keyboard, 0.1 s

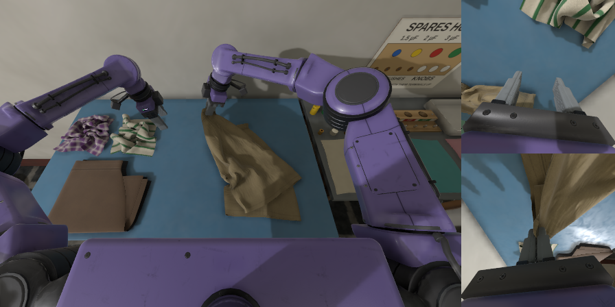R -84 480 468, -35 93 0, 23 8 -97, 6. L -261 494 435, 17 99 4, -22 0 98, 60. Base. Head 0 60. Camera 1435, 0 87 50, 100 0 0

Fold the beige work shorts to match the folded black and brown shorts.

R> d6 f5 w1 L> d2 f1 w1
